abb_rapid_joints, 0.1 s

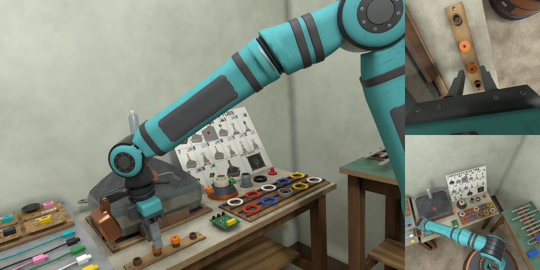R joints -52 13 107 -5 64 -41, 480 510 42, 1 -11 -99, -100 -8 0, 36. Camera -206 680 433, 88 -43 -20, -45 -89 -10
MoveAbsJ [-52.0,12.9,107.2,-4.6,64.2,-40.5], vmax, fine, tool0;
g_MoveTo 35.8;

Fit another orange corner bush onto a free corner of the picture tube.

MoveAbsJ [-52.0,13.5,108.0,-4.7,62.8,-40.5], vmax, fine, tool0;
